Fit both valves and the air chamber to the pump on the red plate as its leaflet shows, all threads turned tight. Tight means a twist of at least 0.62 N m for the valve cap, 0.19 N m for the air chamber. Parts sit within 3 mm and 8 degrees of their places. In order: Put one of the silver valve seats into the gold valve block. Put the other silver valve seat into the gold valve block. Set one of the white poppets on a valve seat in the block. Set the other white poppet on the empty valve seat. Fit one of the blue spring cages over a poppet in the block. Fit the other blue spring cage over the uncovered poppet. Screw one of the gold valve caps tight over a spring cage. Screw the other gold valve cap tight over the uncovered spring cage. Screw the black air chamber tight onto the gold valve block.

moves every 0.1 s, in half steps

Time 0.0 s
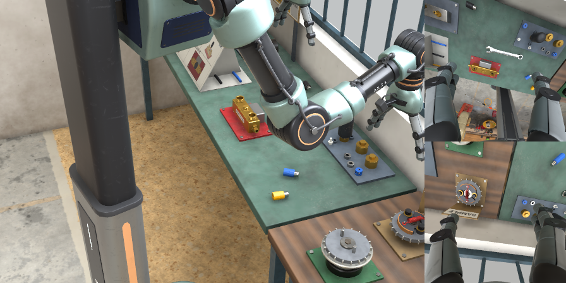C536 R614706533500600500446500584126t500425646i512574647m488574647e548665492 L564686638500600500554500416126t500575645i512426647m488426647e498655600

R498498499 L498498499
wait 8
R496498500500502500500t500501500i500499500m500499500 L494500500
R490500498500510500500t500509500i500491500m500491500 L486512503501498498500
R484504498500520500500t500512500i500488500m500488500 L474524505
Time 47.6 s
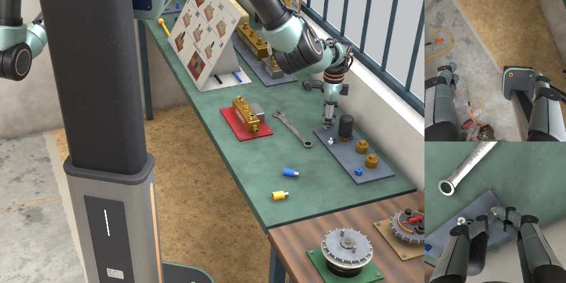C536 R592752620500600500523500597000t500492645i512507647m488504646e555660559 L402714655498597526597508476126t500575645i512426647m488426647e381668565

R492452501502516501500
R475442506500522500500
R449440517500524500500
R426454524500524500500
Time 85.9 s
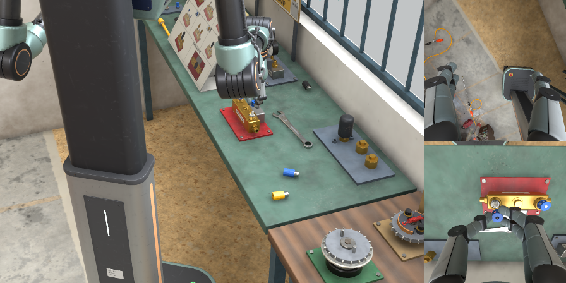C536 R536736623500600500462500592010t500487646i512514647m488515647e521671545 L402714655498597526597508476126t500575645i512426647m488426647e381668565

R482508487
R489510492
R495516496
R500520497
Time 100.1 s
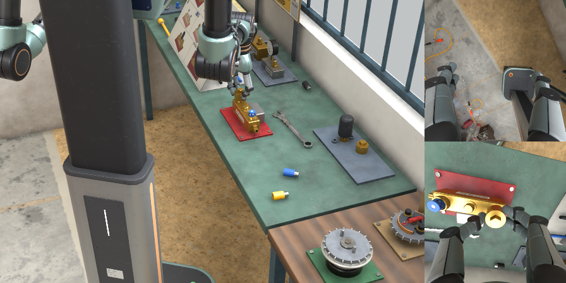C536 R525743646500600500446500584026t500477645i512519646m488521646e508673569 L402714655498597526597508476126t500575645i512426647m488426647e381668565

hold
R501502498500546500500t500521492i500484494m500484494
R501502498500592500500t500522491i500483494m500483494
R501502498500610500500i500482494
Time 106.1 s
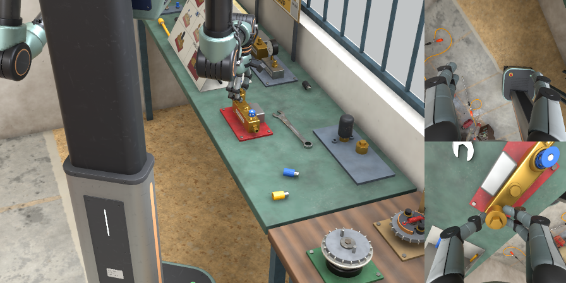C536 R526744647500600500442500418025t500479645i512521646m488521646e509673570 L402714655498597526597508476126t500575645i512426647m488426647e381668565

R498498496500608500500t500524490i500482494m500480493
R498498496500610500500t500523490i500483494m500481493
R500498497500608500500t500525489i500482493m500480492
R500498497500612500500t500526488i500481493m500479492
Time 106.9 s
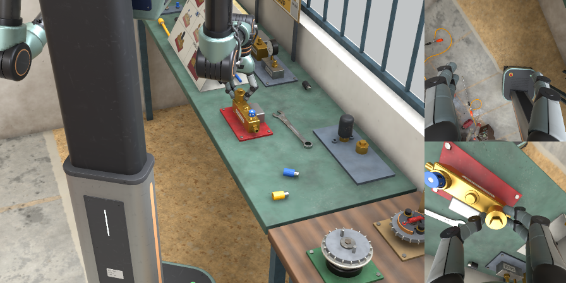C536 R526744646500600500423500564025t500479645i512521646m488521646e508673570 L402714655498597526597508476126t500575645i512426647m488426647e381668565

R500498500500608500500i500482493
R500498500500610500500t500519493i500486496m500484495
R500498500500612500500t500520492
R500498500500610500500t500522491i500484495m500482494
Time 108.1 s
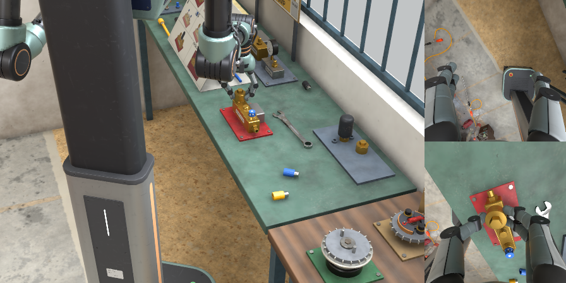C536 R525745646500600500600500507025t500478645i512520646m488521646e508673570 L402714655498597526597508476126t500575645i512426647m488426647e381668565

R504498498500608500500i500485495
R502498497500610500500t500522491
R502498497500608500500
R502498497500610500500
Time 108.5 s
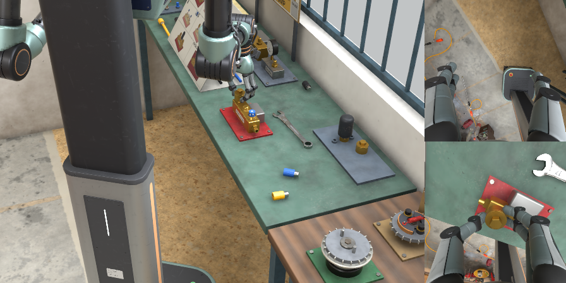C536 R525745647500600500573501432025t500478645i512521646m488521646e508673570 L402714655498597526597508476126t500575645i512426647m488426647e381668565

R502498497500610500500t500517494i500489497m500487496
R502498497500604500500t500513495i500492497m500490497
R501498496500564500500t500505499i500497499m500497499
Rt500499500i500501500m500501500
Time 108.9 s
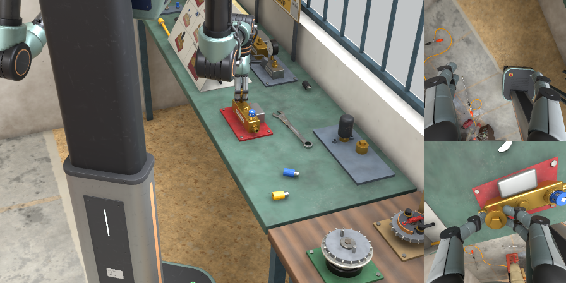C536 R526745647500600501503501400027t500477645i512521646m488521646e508673570 L402714655498597526597508476126t500575645i512426647m488426647e381668565

Rt500498500i500502500m500502500
Rt500497500i500503500m500503500
Rt500497500i500504500m500504500
Rt500494500i500506500m500506500
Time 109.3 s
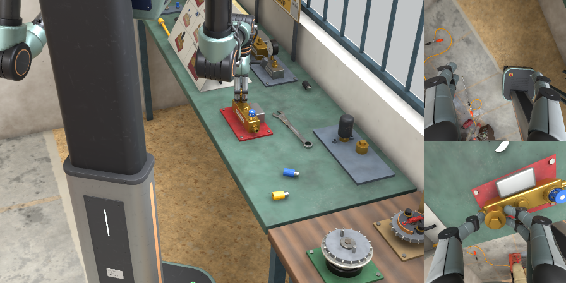C536 R526744646500600501502501400033t500474646i512524646m488524647e508673569 L402714655498597526597508476126t500575645i512426647m488426647e381668565

Ri500505500
R500498500500502500500t500497500i500504500
R500498500500494500500m500502500
R500498497500454500500
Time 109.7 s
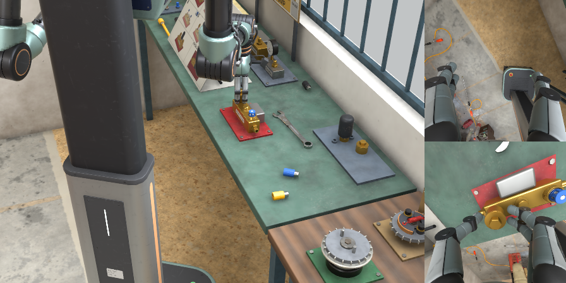C536 R526745646500600500504500400043t500469646i512529646m488529647e508673570 L402714655498597526597508476126t500575645i512426647m488426647e381668565

R500498497500412500500
R500498497500394500500
R500498500500390500500
R500500500500392500500
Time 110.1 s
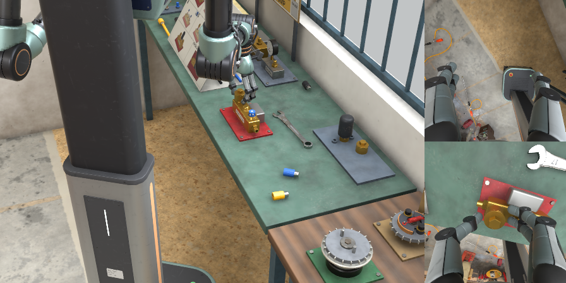C536 R526745646500600500570500428043t500469646i512529646m488529647e508673570 L402714655498597526597508476126t500575645i512426647m488426647e381668565

R500500497500392500500
R500498497502390501500
R500498497502390501500
R500498497500390500500
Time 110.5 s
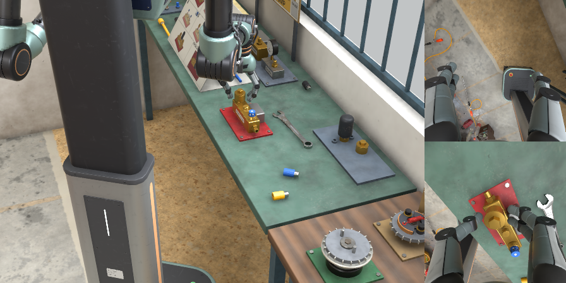C536 R526745646499600500600501502043t500469646i512529646m488529647e509673570 L402714655498597526597508476126t500575645i512426647m488426647e381668565

R500498497500390500500
R500498500500390500500
R500498500501392498500
R500498497502392501500
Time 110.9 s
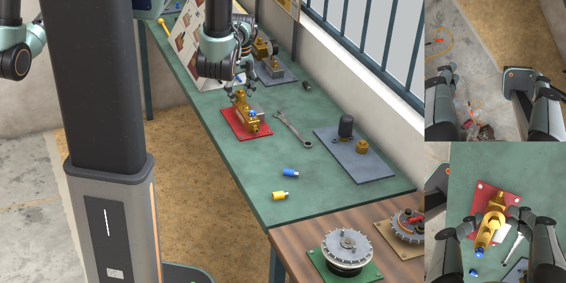C536 R526745647500600500567500575043t500469646i512529646m488529647e508673570 L402714655498597526597508476126t500575645i512426647m488426647e381668565

R500498497500388500500
R500498497500390500500
R498498499500392500500
R501498498500390500500
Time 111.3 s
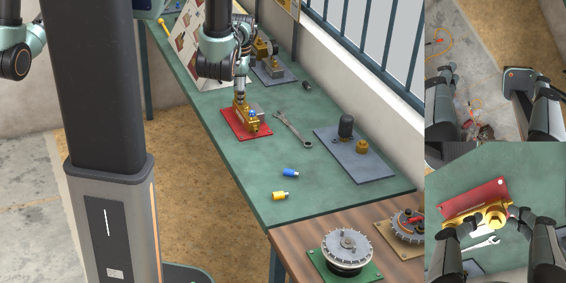C536 R526745646500600500500500600043t500469646i512529646m488529647e508673570 L402714655498597526597508476126t500575645i512426647m488426647e381668565

R501498498500390500500
R500498497500390500500
R500498497502390501500
R500498497502390501500
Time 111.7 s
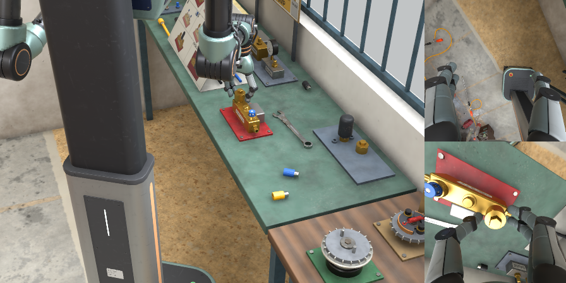C536 R526745646500600500420500560043t500469646i512529646m488529647e508673570 L402714655498597526597508476126t500575645i512426647m488426647e381668565

R501500498500390500500
R498500499500392500500
R498498499500390500500t500505500i500496500m500496500
R500498497501392498500m500495500
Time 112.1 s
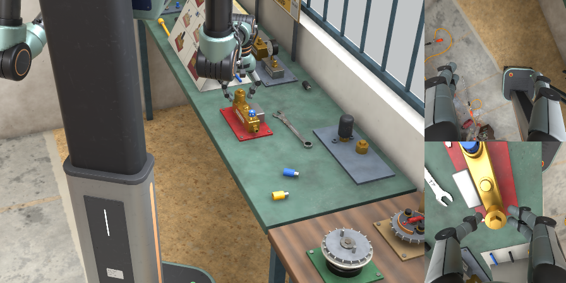C536 R526745646500600500402499481042t500470646i512529646m488529647e509673570 L402714655498597526597508476126t500575645i512426647m488426647e381668565

R500498497501390498500t500505500i500496500m500495500
R500498497500390500500t500505500i500496500m500495500
R501498498500398500500t500505500i500496500m500495500
R501498498500436500500t500501500i500496500
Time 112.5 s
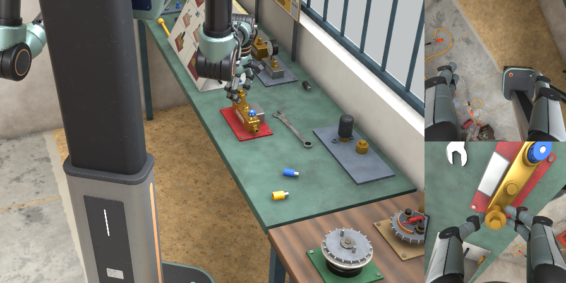C536 R526745646500600500438500421032t500475646i512524646m488524647e508673570 L402714655498597526597508476126t500575645i512426647m488426647e381668565

R500498497500484500500t500502499i500501500m500499500
R500498497500542500500t500516494i500490497m500489496
R500498497500588500500t500530486i500480492m500478491
R500498497500608500500t500535481i500475489m500473488
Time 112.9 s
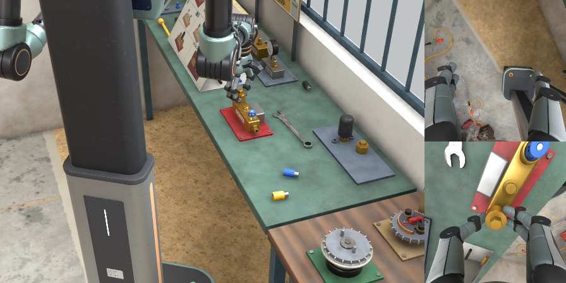C536 R526745647500600500427500432026t500478645i512521646m488521646e508673570 L402714655498597526597508476126t500575645i512426647m488426647e381668565

R498498499500608500500t500530485i500480492m500477491
R497498498500608500500t500531484i500478491m500475490
R497496498500610500500t500528487i500480493m500477491
R498498499500610500500t500529486i500479492m500476491
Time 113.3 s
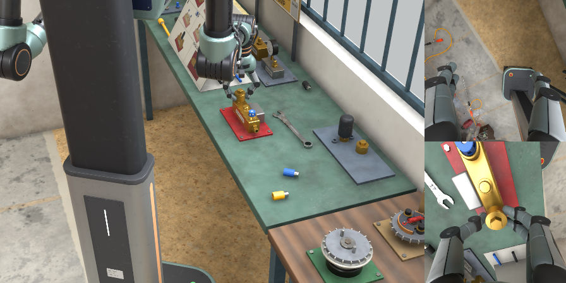C536 R526745646500600500400500507025t500479644i512520645m488521646e509673570 L402714655498597526597508476126t500575645i512426647m488426647e381668565

R497498500500610500500t500530485i500478492m500475490
R497496500501612498500
R499498502501610498500
R499498502500608500500
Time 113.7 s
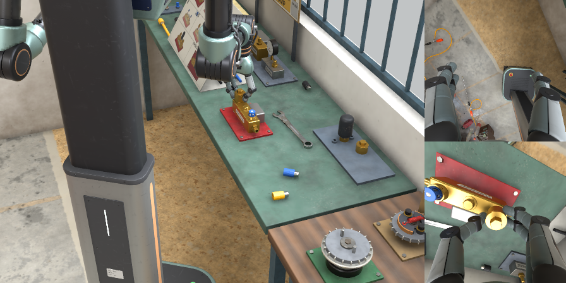C536 R526745646500600500430500571025t500479644i512520645m488521646e508673570 L402714655498597526597508476126t500575645i512426647m488426647e381668565

R502496501500612500500
R502498501500610500500t500529486i500479492m500476491
R502498501500608500500
R502498501500610500500
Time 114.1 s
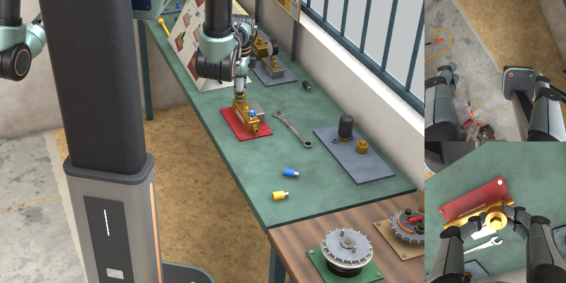C536 R525745646499600500505500600025t500479644i512520645m488521646e508673570 L402714655498597526597508476126t500575645i512426647m488426647e381668565

R502498501500610500500
R503498500498608499500
R503498500498612499500t500528487i500480492m500477491
R503498500500610500500
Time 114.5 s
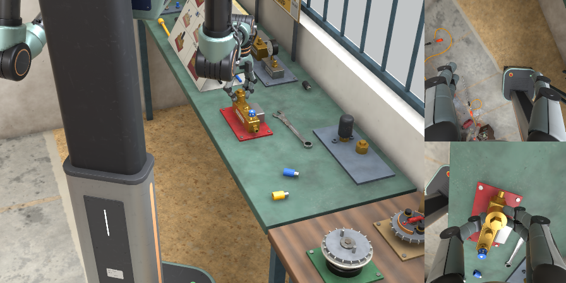C536 R525745646499600500577501564025t500479644i512520645m488521646e508673570 L402714655498597526597508476126t500575645i512426647m488426647e381668565

R504498498500610500500
R504498498500612500500
R504498498498608499500
R502498497498608499500
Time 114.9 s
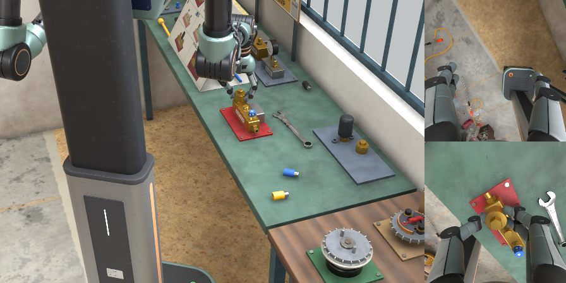C536 R525745647500600500597500476025t500479645i512520645m488521646e508673570 L402714655498597526597508476126t500575645i512426647m488426647e381668565

R502498497500608500500
R504498495500612500500
R502498494500612500500
R501498496500610500500
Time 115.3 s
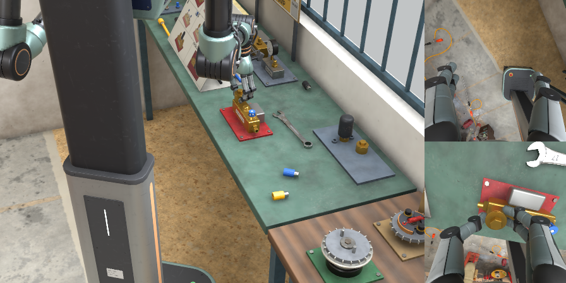C536 R526745647500600500549500413025t500478645i512520645m488521646e508673570 L402714655498597526597508476126t500575645i512426647m488426647e381668565

R501498496500604500500t500521491i500485495m500483494
R501498496500564500500t500507498i500495499m500494499
Rt500499500i500501500m500501500
Rt500498500i500502500m500502500
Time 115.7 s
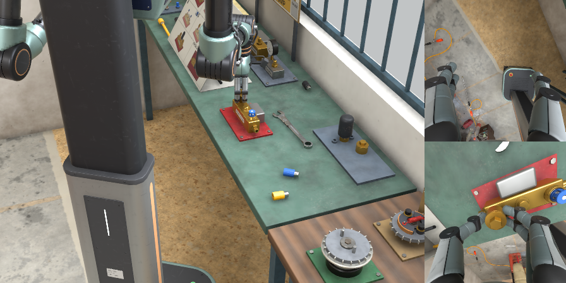C536 R526745647500600500501500400027t500477645i512521646m488521646e508673570 L402714655498597526597508476126t500575645i512426647m488426647e381668565

R500498497t500498500i500503500m500503500
Rt500497500i500504500m500504500
Rt500495500i500506500m500506500
Rt500494500i500506501
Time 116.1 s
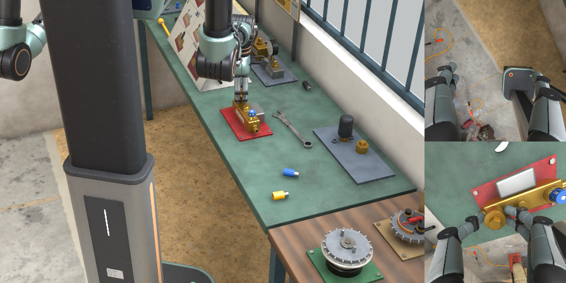C536 R526745646500600500502500400034t500474645i512524646m488525646e508673570 L402714655498597526597508476126t500575645i512426647m488426647e381668565

Rt500497500m500504500
R498498499500492500500
R498498499500454500500
R501498498500414500500i500501500
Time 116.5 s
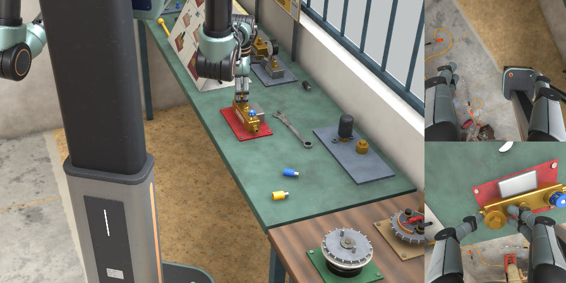C536 R526745646500600500516500401042t500469645i512529647m488529646e508673570 L402714655498597526597508476126t500575645i512426647m488426647e381668565

R501498498500394500500
R500498497500392500500
R500498497500390500500
R500498497502392501500
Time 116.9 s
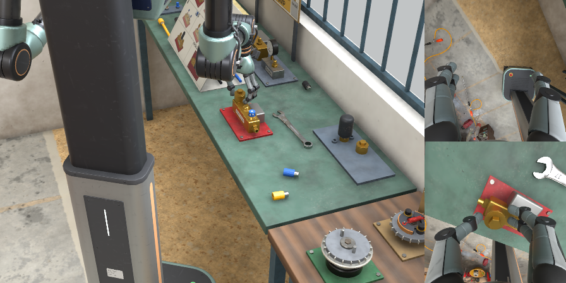C536 R526745646500600500582500443043t500469645i512529647m488529646e508673570 L402714655498597526597508476126t500575645i512426647m488426647e381668565

R500498497502388501500
R500498497500392500500
R498498499500390500500
R500498500500388500500
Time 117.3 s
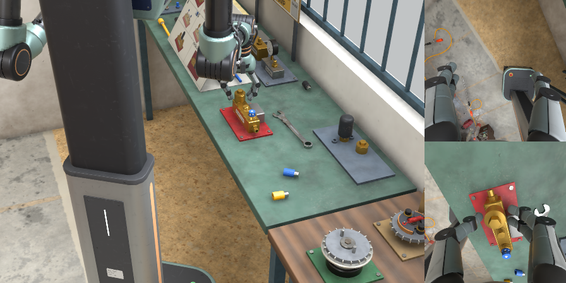C536 R526745646500600500599500513043t500469645i512529647m488529646e508673570 L402714655498597526597508476126t500575645i512426647m488426647e381668565

R501500498500392500500
R500500497502392501500
R500498497502390501500
R500498497500392500500
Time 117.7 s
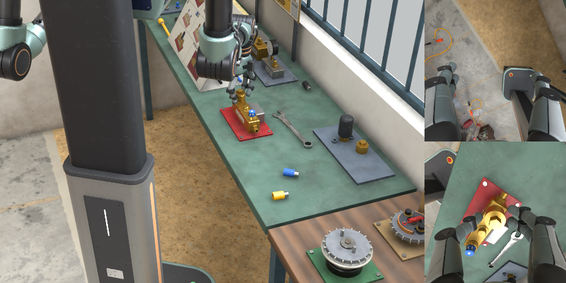C536 R526745646499600500549500587043t500469645i512529647m488529646e509673570 L402714655498597526597508476126t500575645i512426647m488426647e381668565

R500498497501390498500
R498498499500390500500
R500498497500390500500
R501498498502390501500
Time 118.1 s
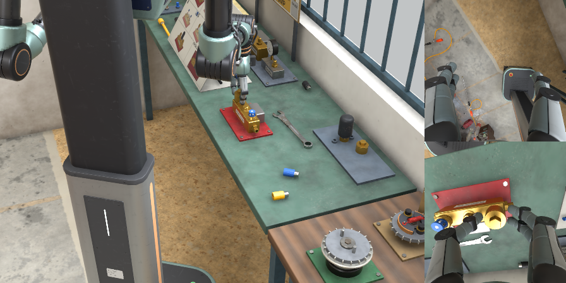C536 R526745646500600500469500595043t500469645i512529647m488529646e508673570 L402714655498597526597508476126t500575645i512426647m488426647e381668565

R501498498500392500500
R500498500500390500500
R498498499500390500500
R500498497500392500500
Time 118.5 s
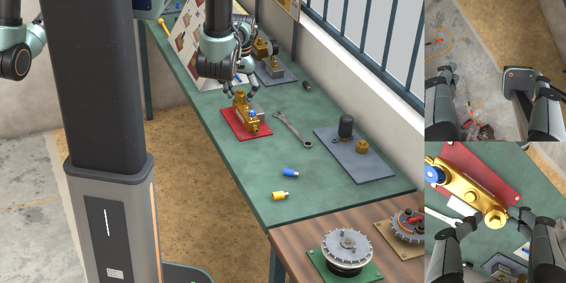C536 R526745647500600500414500550043t500469645i512529647m488529646e509673570 L402714655498597526597508476126t500575645i512426647m488426647e381668565

R500498497500392500500
R500498497502390501500t500504500i500496500m500496500
R500498497502388501500i500495500m500491500
R500500497501390498500t500505500i500495500m500496500
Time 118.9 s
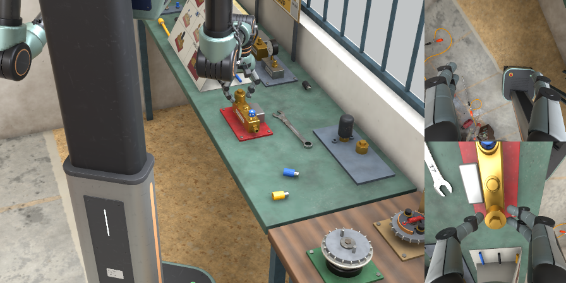C536 R526745646499600500408499461037t500472645i512527647m488526646e509673570 L402714655498597526597508476126t500575645i512426647m488426647e381668565

R500500500501392498500t500504500i500495500m500496500
R498498499500400500500t500504500i500495500m500496500
R501496498500438500500t500504500
R500498497500486500500t500512496i500492497m500492497
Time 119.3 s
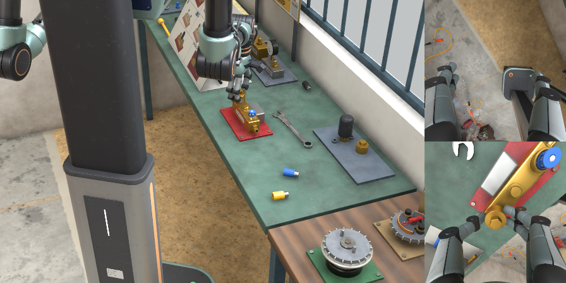C536 R526745647500600500453500412029t500476646i512522647m488522647e508673570 L402714655498597526597508476126t500575645i512426647m488426647e381668565

R500498497500542500500t500528487i500479492m500479492
R500498497500586500500t500537478i500471486m500471486
R500498497500606500500t500534481i500474488m500474488
R500498497500610500500t500533483i500474489m500473489
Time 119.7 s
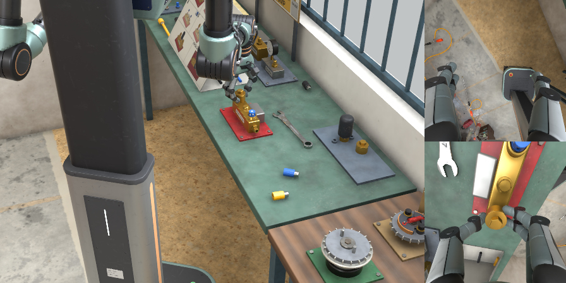C536 R526745647500600500421500439025t500478644i512520646m488520646e508673570 L402714655498597526597508476126t500575645i512426647m488426647e381668565

R500496497500608500500m500474489
R500496497500610500500
R498498499500612500500
R498498499500610500500
